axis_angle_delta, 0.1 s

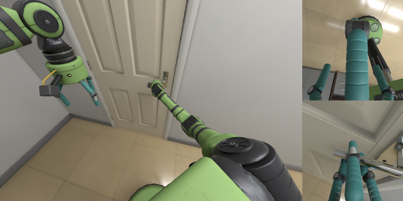R 712 -428 993, 83 -44 -34, -11 -73 68, 24. L 474 25 1204, 0 0 -100, 0 -100 0, 102. Camera 118 -38 1455, 63 -37 -68, -51 -86 0

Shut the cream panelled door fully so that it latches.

right position: 0.4 -0.3 0.9; rotation: 0.77 -0.64 -0.02 12.7; gripper: 0.0
left position: 0.3 -0.4 -0.1; rotation: 0.81 0.58 0.02 0.2
